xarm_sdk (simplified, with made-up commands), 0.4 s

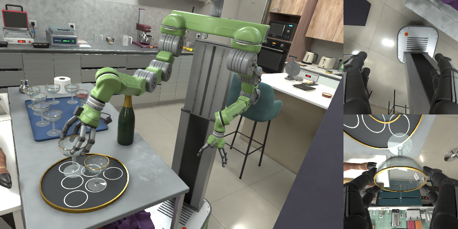R 781 -150 263, 47 -17 -86, 34 94 0, 83, tips 19 -51 147, 18 48 147, -18 46 147, -18 -48 147. L 133 187 5, 0 0 -100, 0 -100 0, 126, tips 18 74 147, 18 -74 147, -18 -74 147, -18 74 147. Base. Camera 1249 435 744, -82 -40 -42, -49 86 14
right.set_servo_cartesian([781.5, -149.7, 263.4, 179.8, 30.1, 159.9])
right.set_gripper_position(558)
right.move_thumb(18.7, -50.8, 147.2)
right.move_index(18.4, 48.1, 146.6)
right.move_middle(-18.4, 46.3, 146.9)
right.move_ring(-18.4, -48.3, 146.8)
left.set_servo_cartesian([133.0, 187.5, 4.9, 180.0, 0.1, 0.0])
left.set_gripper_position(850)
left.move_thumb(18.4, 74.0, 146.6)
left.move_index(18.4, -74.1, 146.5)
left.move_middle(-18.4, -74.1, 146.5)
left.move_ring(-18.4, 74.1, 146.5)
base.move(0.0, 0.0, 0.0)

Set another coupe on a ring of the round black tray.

right.set_servo_cartesian([780.3, -150.8, 189.3, 180.4, 29.9, 160.2])
right.set_gripper_position(458)
right.move_thumb(18.7, -38.4, 147.1)
right.move_index(19.4, 28.0, 145.6)
right.move_middle(-17.4, 28.4, 144.9)
right.move_ring(-17.4, -27.4, 144.9)
left.set_servo_cartesian([133.0, 187.4, 4.9, 180.0, 0.1, 0.0])
base.move(0.0, -0.1, 0.0)
